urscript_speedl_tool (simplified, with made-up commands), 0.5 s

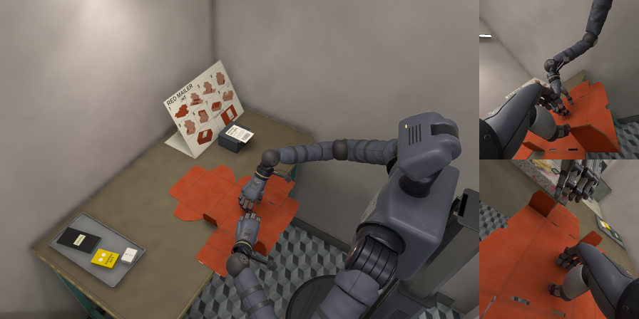R 86 1182 853, 0 100 0, -64 0 -77, 43, tips 15 18 125, 20 76 125, 4 76 125, -12 77 122, -27 78 109. L 78 1093 686, 13 82 56, -20 57 -80, 45, tips 15 -17 125, 21 -78 126, 4 -78 125, -12 -78 122, -27 -81 109. Base. Camera 2019, 2 73 69, 100 -2 0

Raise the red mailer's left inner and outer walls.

right: speedl(in_tool([0.000, 0.000, 0.000, 0.00, 0.00, 0.00]), a=5)
right: rq_move(181)
right: set_thumb([0.000, 0.000, 0.000])
right: set_index([0.002, -0.002, 0.000])
right: set_middle([0.000, 0.000, 0.000])
right: set_ring([0.000, 0.000, 0.000])
right: set_little([0.000, 0.000, 0.000])
left: speedl(in_tool([-0.120, 0.170, -0.065, 0.00, 0.00, 0.00]), a=5)
left: rq_move(132)
left: set_thumb([0.000, 0.000, 0.000])
left: set_index([0.000, 0.000, 0.000])
left: set_middle([0.000, 0.000, 0.000])
left: set_ring([0.000, 0.000, 0.000])
left: set_little([0.000, 0.000, 0.000])
set_base([0.000, 0.000, 0.000])
